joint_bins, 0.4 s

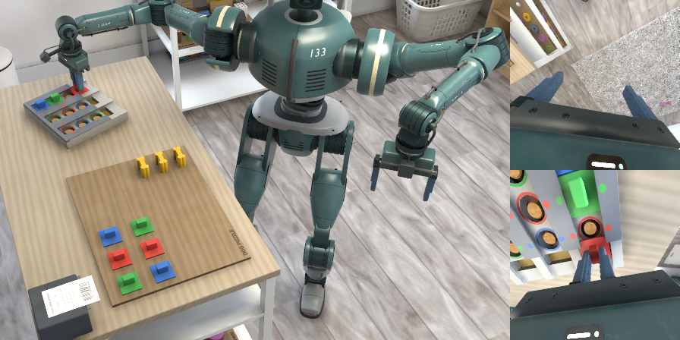R joints 104 131 -100 78 -98 88 -21, 37 -723 901, 0 0 -100, -51 -86 0, 15. L joints -33 129 36 100 121 -81 30, 441 327 1086, 0 0 -100, 0 100 0, 110. Torso joints 393. Base. Camera 1539 248 2092, -72 -18 -67, -26 97 2

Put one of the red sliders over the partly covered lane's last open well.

133 108 123 109 129 127 129 21 128 128 128 128 128 128 128 255 128 128 128 128
